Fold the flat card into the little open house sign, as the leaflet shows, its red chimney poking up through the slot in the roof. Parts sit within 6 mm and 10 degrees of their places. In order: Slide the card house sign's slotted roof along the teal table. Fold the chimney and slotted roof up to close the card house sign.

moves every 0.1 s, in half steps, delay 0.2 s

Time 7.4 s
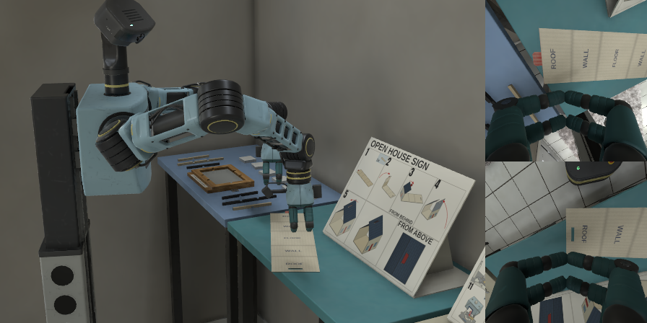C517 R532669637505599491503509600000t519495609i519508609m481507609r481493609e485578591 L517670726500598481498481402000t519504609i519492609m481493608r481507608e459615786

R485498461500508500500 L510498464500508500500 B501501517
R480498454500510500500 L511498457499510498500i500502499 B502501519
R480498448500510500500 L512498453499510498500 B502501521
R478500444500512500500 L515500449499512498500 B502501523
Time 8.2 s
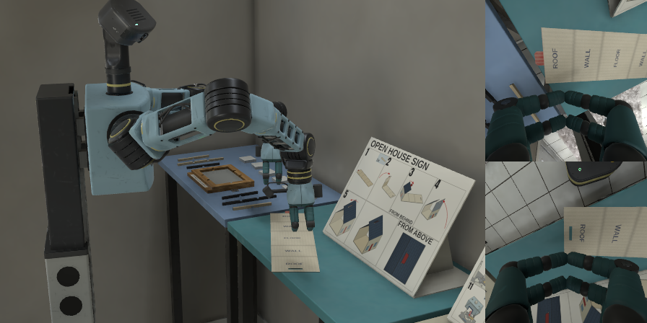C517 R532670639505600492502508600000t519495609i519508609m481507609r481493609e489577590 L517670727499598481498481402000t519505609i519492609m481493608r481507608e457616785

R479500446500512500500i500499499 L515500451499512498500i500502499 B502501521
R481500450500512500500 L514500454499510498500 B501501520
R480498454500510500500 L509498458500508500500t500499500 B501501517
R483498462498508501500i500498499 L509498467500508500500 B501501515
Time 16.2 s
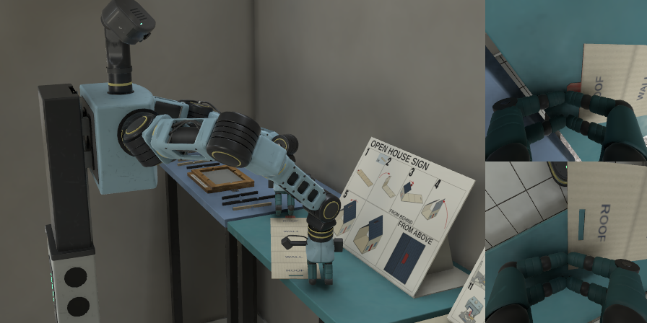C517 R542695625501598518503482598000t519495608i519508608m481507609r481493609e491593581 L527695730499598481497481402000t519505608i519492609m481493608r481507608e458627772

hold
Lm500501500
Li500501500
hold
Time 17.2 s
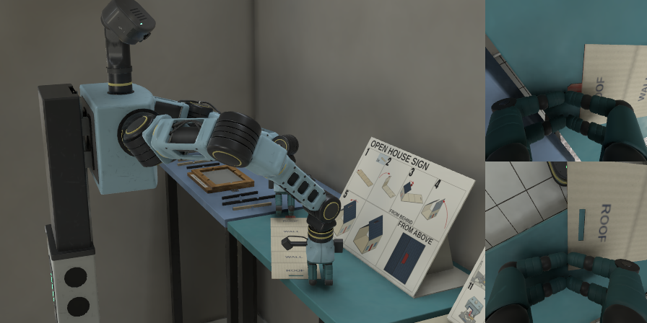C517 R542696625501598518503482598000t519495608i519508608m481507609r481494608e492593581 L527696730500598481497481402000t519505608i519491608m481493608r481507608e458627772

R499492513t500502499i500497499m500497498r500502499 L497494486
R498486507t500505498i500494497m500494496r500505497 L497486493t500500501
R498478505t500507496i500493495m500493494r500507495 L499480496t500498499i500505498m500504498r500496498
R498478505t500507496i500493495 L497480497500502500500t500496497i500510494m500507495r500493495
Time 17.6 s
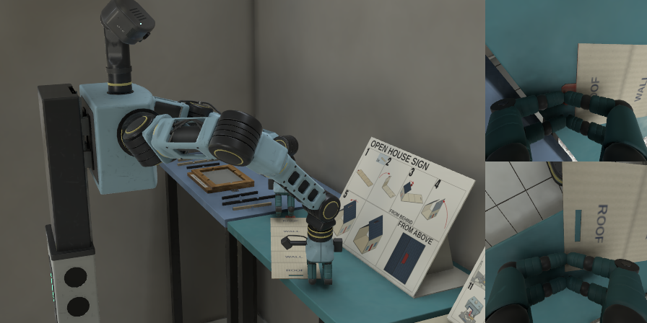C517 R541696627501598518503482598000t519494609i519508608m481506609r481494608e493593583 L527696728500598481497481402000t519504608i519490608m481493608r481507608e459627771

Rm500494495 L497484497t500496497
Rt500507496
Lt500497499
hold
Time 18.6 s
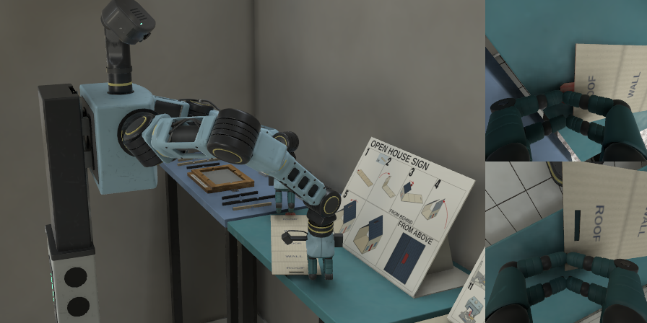C517 R542693627501598518503482598000t519494610i519508608m481507608r481493608e491592582 L527693728499598481497481402000t519503608i519489610m481493608r481507608e459626772

R497460514502500499500t500506495i500493495m500494495r500506496 L497462486t500498498i500508495m500504497r500496497
R498460516504500500500t500506496 L496462484498500501500t500496497i500511493m500507495r500493495
R496474512506500500500t500503498i500498499m500498499r500502499 L498476488494500500500i500510494m500506497r500494497
R498500501511500500500t500501499i500501500m500501500r500499500 L498500501487500501500t500500501i500504498m500500501r500500501
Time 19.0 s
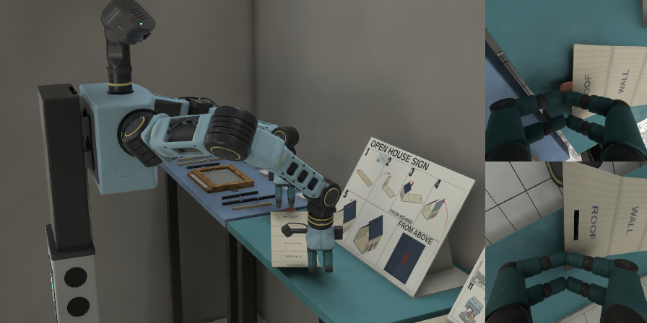C517 R542688628501598518503482598000t519495609i519507607m481506607r481494607e490590581 L527688727500598481497481402000t519503608i519489610m481493608r481507608e459624772

R498526488515500501500 L499526513483500500500t500501501i500503498m500499500r500501500
R498548479519500499500r500499500 L498548522481502501500
R496552478519500499500 L497554525481500501500
R495544482516500498500r500501500 L496544519483500500500
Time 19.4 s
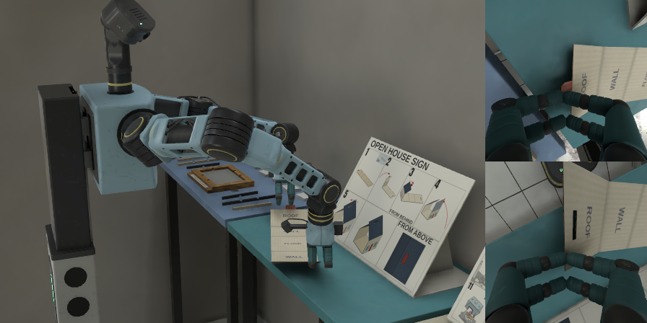C517 R542686629501597523503477597000t519495609i519508608m481507608r481493608e488591579 L527686726499597476497476403000t519503608i519490610m481493608r481507608e458624773

R495528493513502499500t500501500m500499500 L497528508t500501500m500501500r500499500
R498514505e509506507 L496514495493500498500
R496496512e511488513 L496496491r500498500
R498474511e502482506 L498476490m500502499
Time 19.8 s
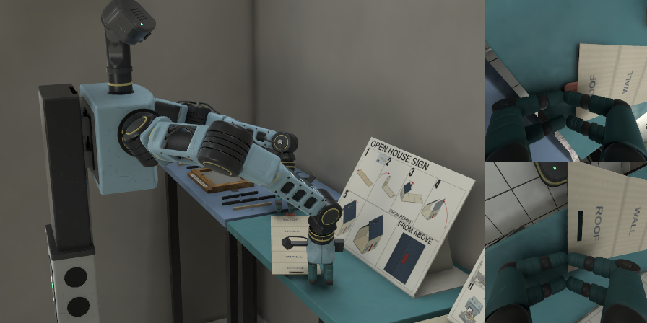C517 R542694626501595533503467594000t519495608i519508608m481507608r481493608e487597576 L527694729498594467497467406000t519504608i519491610m481493608r481507608e456628774

R499452513499500498500t500503499i500497499m500497499r500503499e493478498 L498454490t500499499m500502499
R498436516t500503498i500496498m500496498r500504498e486480492 L496438484
R496428523t500505498i500495498m500496498e487478494 L496430478t500497498i500506496m500504497r500496497
R496424529t500505497i500495497m500495497r500504497e490478497 L496426472t500496499i500507496m500505497r500495497
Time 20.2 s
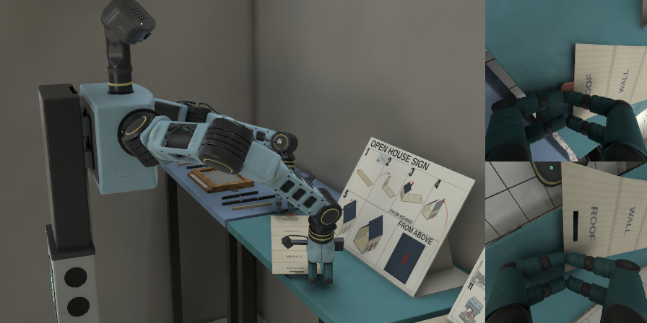C517 R542692627501594534503466594000t519494609i519508608m481507608r481493608e487595577 L527692728499594466497466406000t519504608i519490609m481493608r481507608e456628774

R498434529t500505497i500495497r500505497 L496434474t500499500i500503498m500501499r500499499
R497454520t500505496i500494496m500494496r500506496 L497456482m500501500
Rt500504497i500496497m500496497r500504497
Rt500501499i500499500m500500499r500500499
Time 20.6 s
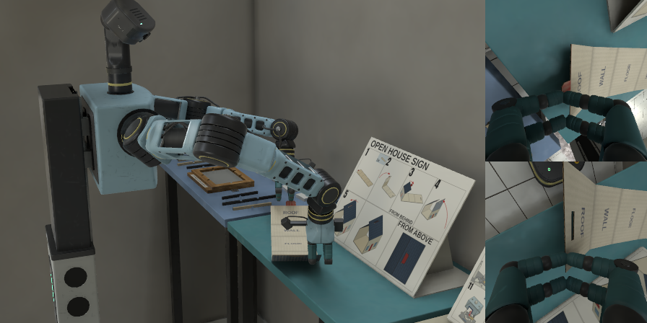C517 R542682630502594534503466594000t519496609i519507608m481506608r481494608e485591575 L526682724499594466497466406000t519503608i519491609m481494608r481506608e457624775

Rr500499500 Lm500501499
Ri500499500
Rt500501499i500499499m500499500r500501500
R498484511 L496484491t500500499
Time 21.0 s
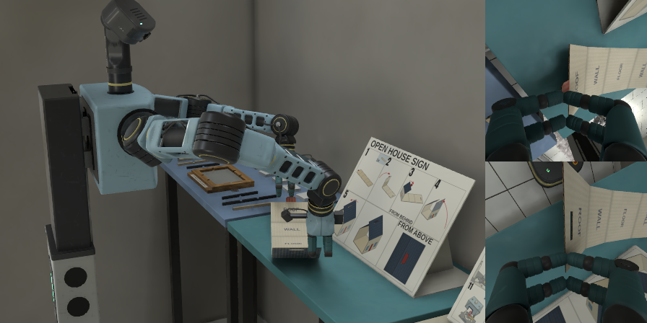C517 R542678632502594534503466594000t519495609i519508608m481507608r481493608e484591575 L527678723499594466497466406000t519503608i519491609m481493608r481507608e458622775

R498458529 L496458474t500500499i500502498
R498436550i500499499 L497436452t500499500
R498424567 L496424435t500499500
R497426581 L496426422
R498432589503500501500r500502499 L495432416496500500500
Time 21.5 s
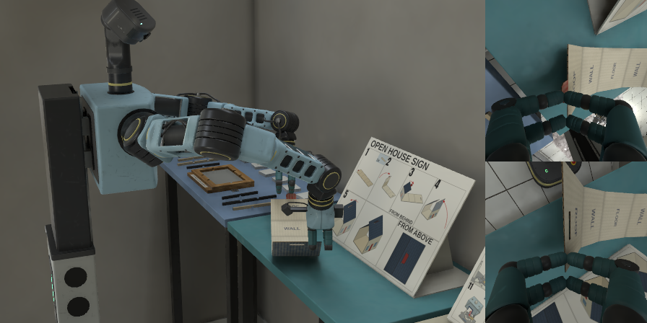C517 R542673635502594534503466594000t519495609i519508608m481507608r481493608e485588576 L526674720499594466497466406000t519504608i519491609m481493608r481507608e459621774

R499442592504500500500m500498499 L495444410494500500500
R500454594506500500500 L494456408494500500500
R499468586508500499500 L494468408492500501500
R497480570508500499500 L494478406489500500500
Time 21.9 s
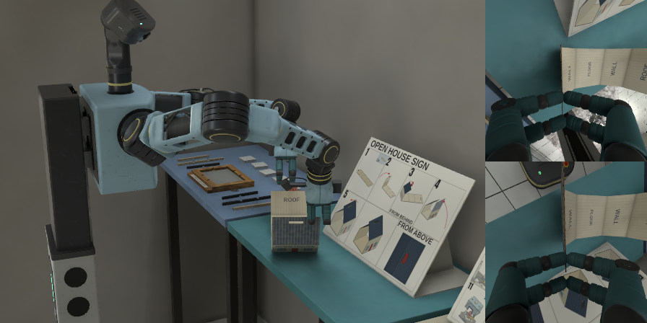C517 R542663648501594534503466594000t519495609i519508608m481507608r481493608e488581583 L526663707499594465497465406000t519504608i519490609m481493608r481507608e463616769

R496488551509500501500 L494490406487500499500
R496494534509500501500 L494500408487500499500
R497496520508500499500 L495508414487500499500
R498498507508500499500 L496518422487500501500t500499499i500504498m500503498r500497498
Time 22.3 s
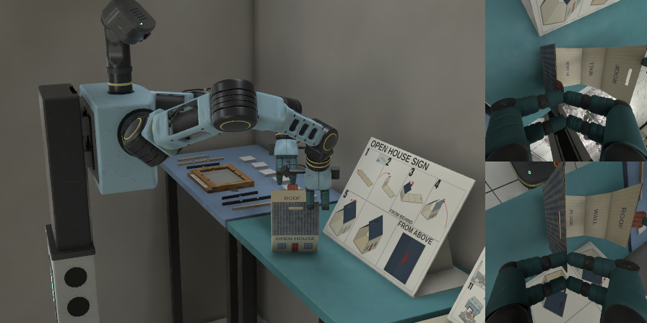C517 R543659660502593537503463593000t519495609i519508608m481507608r481493608e492577590 L526659692499592461498461408000t519504608i519491609m481493608r481507608e466615761

R497500499 L495524442489500500500i500504499
R497500493 L496526467t500498499
R496502491e498514488 L497526493496500500500
R496500491t500501499 L497524508496500500500
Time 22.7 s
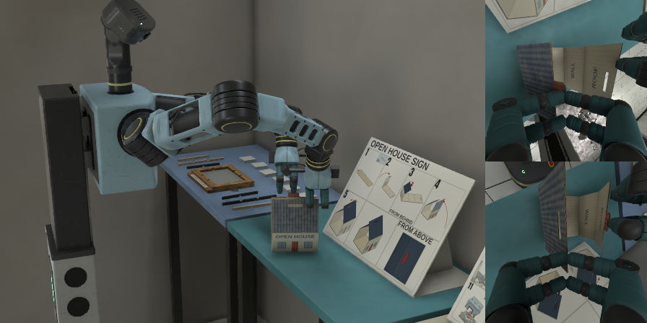C517 R543658662502591541503459591000t519495609i519508608m481507608r481493608e492578589 L525661679498589455497455411000t519504608i519492608m481494608r481506608e468617754

R497500493t500502499i500498499m500497498r500503498 L496522512487500501500i500504498
Ri500497499 L497516503477500500500
Rt500502499 L496508495463500499500
R497498503t500502499m500497498 L497500486455500500500t500496498i500504498m500503498r500496498
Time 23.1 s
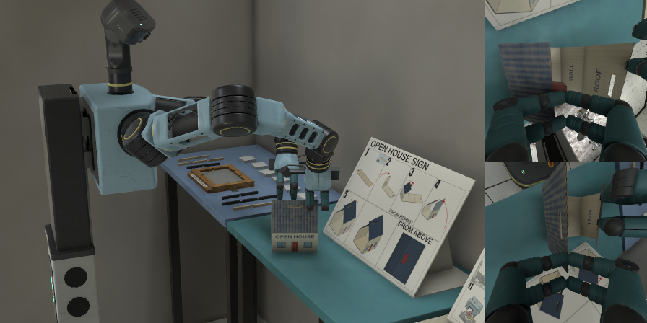C517 R543659661502591542503458591000t519496608i519507607m481507608r481494608e491580587 L525665678498588452497452412000t519504609i519493608m481494608r481506608e467620754

R497498510502500499500t500503499i500497499m500496498r500504498 L496500495451500500500i500505497m500504497r500496497
R498498516i500496498m500496497r500504497 L499506513449500500500t500496497i500506496m500505497r500495497
R498498522504500500500t500504498i500495497m500495497r500505497 L498516533447500501500i500507496
R496498529506500500500i500494496m500495496 L498524546447500501500t500496497i500507495m500506496r500494496
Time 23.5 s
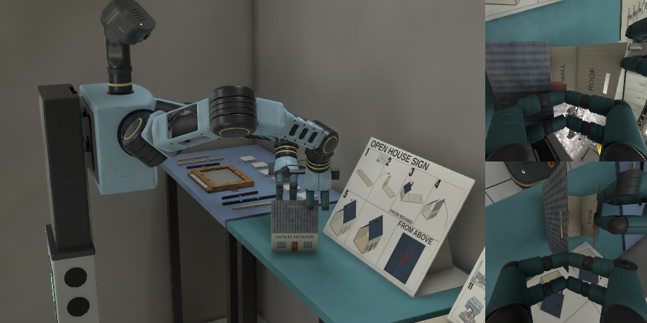C517 R543658661502591542503458591000t519497608i519507608m481506608r481494608e491580587 L525665676498576435497435424000t519504609i519492609m481494608r481506608e464627758

R498498533506500500500r500505496 L498526544447500501500t500495497i500508495
R497500531506500500500 L498522533447498501500
R497500527506500500500t500502498i500496497m500497498r500503498 L498512516458498501500
R499500524i500496498 L497500497
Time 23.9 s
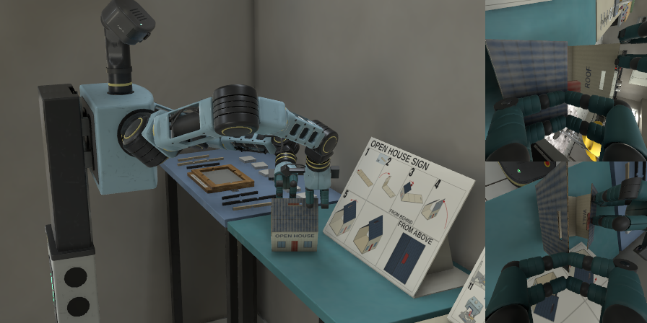C517 R543658665502590544503456590000t519497609i519507608m481506608r481494608e493580589 L525668681497555416498416445000t519504609i519493608m481494608r481506608e458638762

R497500520t500503498 L497494486t500497497i500505496m500504497r500496497
L497494486t500500499i500501499m500500499r500500499
Lm500499500
Li500501499
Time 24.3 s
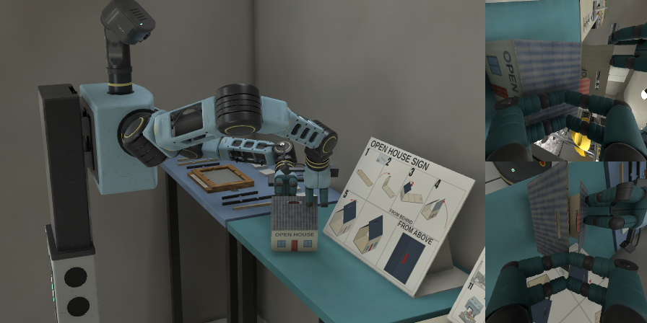C517 R543658669501589546503454589000t519496609i519508609m481506608r481494608e494580591 L525669682497539408499408461000t519504609i519493609m481494608r481506608e455643761

Lt500500499r500500499
Lm500501499
Li500501499r500499500
hold
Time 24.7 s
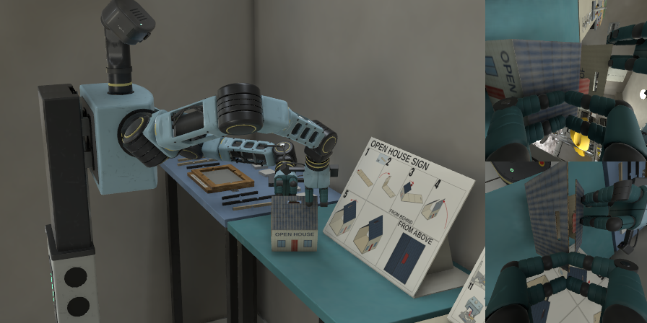C517 R543659670501588547503453588000t519496609i519508609m481506608r481494608e494580591 L525668681497539408499408461000t519505609i519492609m481493608r481507608e455643761

R497502510502500499500
R497506527506498498500 L497498503m500502499
R498508539506498500500 Lm500502500
R498510546 Lr500498499
R499512541
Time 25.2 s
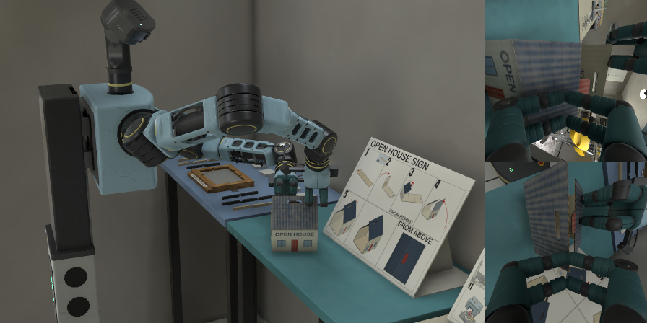C517 R543659671502588547503452588000t519496609i519508609m481506608r481494608e495580592 L525668681497539408499408461000t519505608i519492608m481493608r481507608e455643761

R497512536 L496498501497500499500
R498512529 L496498501
R497512525 L496498501496500500500
R497512520t500503498i500495497
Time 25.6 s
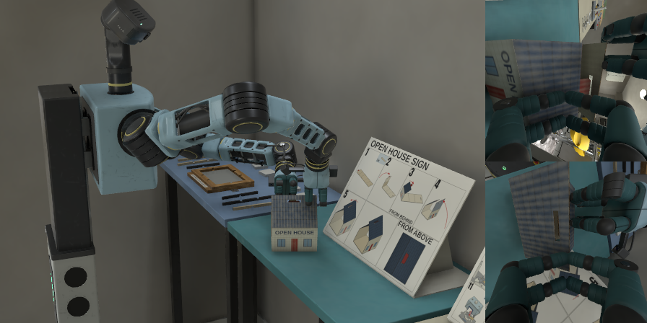C517 R543660677501587549502451587000t519496609i519508609m481506608r481494608e498580597 L525668681497539408499408461000t519505608i519492608m481493608r481507608e455643761

R496514519t500503497i500494496m500496497r500504497
R497512514i500493495m500495497 Lt500499499
R497508510t500504497r500505497
Rt500504497i500492495m500494496r500506496
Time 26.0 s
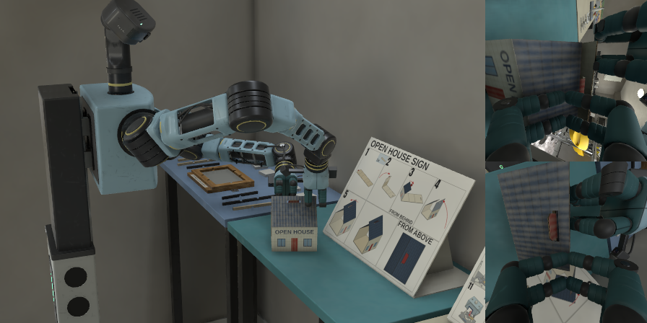C517 R543663681501587549502451587000t519496609i519508609m481506608r481494608e500581600 L525668681497537407499407463000t519505608i519492608m481493608r481507608e455644761

Ri500492494m500494495
Rr500506495
hold
hold
